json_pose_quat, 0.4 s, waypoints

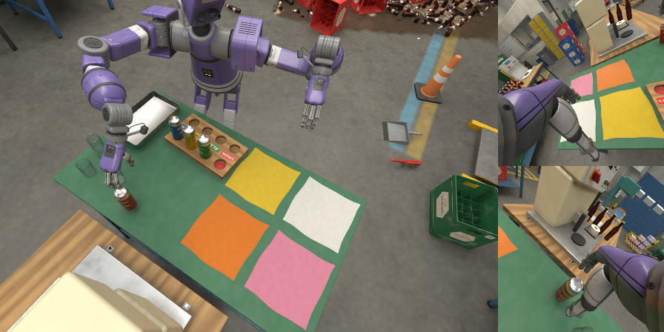R 675 -129 209, 0 0 -100, 99 -14 0, 77, tips 15 1 125, 24 92 126, 7 93 126, -10 40 66. L 358 459 339, 0 0 -100, -100 0 0, 96, tips 15 12 123, 21 -106 124, 4 -106 125, -13 -107 122. Base. Camera 1061 329 1035, -53 -4 -85, -18 98 6
{"right": {"position": [0.675, -0.129, 0.209], "rotation": [0.001, -0.756, -0.655, 0.002], "gripper": 0.077, "thumb": [0.015, 0.001, 0.125], "index": [0.024, 0.092, 0.126], "middle": [0.007, 0.093, 0.126], "ring": [-0.010, 0.040, 0.066]}, "left": {"position": [0.358, 0.459, 0.339], "rotation": [0.001, -0.707, 0.707, -0.001], "gripper": 0.096, "thumb": [0.015, 0.012, 0.123], "index": [0.021, -0.106, 0.124], "middle": [0.004, -0.106, 0.125], "ring": [-0.013, -0.107, 0.122]}, "base": [0.000, 0.000, 0.000]}

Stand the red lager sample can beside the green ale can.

{"right": {"position": [0.710, -0.156, 0.156], "rotation": [-0.003, -0.753, -0.658, -0.001], "thumb": [0.015, 0.000, 0.124], "index": [0.024, 0.093, 0.126]}}
